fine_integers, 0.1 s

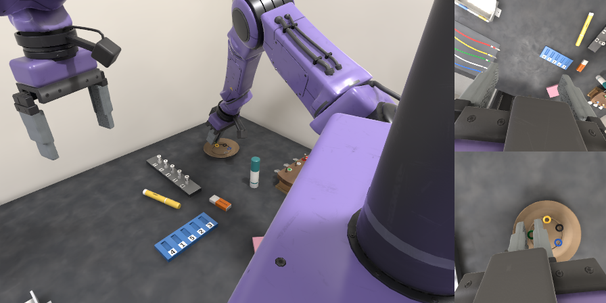R 538 -578 54, 46 -11 -88, -24 -97 0, 14. L 483 -92 333, 0 0 -100, 0 -100 0, 94. Base. Camera 90 146 560, 40 -73 -55, -88 -48 0
53774,-57848,5400,29723,-3550,7427,1419,48264,-9245,33279,-31407,5,21,9400,0,0,0

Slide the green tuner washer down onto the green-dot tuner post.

49829,-57071,9341,29736,-3560,7402,1217,48222,-9213,33308,-31413,11,-2,9400,-4,1,0
